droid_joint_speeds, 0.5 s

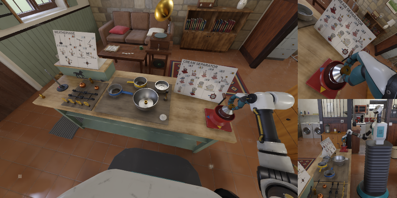R joints 19 42 94 43 -74 0, 516 -455 195, -1 0 -100, 100 5 -1, 25, tips 14 28 124, 24 67 125, 6 68 126, -10 41 58, -21 40 52. Torso joints 397. Base. Camera 73 5 732, 61 11 -79, 17 -99 -1

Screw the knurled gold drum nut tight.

[0.27, -0.65, -0.23, -1.62, -0.58, 1.52, 0.90, 0.000, 0.000, 0.000, -0.001, -0.003, 0.001, 0.000, 0.000, 0.000, -0.001, 0.004, -0.003, -0.001, 0.002, -0.002, 0.000, 0.000, 0.000, 0.000]
